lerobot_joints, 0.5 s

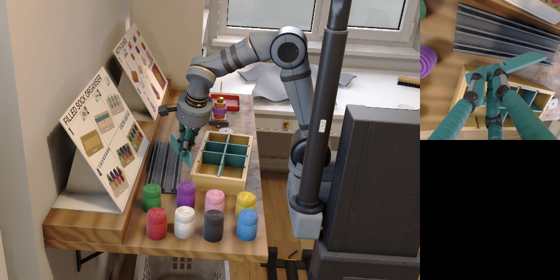R joints -91 10 12 110 -35 56 110, 187 511 123, 28 16 -95, 49 83 28, 12. Torso joints 683. Base. Camera -1170 422 839, 90 1 -45, 4 -100 6
{"j1.pos": -91.0, "j2.pos": 9.6, "j3.pos": 11.9, "j4.pos": 109.8, "j5.pos": -35.1, "j6.pos": 56.3, "j7.pos": 110.4, "grip.pos": 9, "t1.pos": 683.3, "forward.pos": 0.0, "left.pos": 0.0, "turn_left.pos": 0.0}

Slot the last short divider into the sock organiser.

{"j1.pos": -72.4, "j2.pos": -1.2, "j3.pos": -8.7, "j4.pos": 134.4, "j5.pos": -17.6, "j6.pos": 42.4, "j7.pos": 66.0, "grip.pos": 5, "t1.pos": 683.3, "forward.pos": -0.2, "left.pos": -0.1, "turn_left.pos": 0.0}
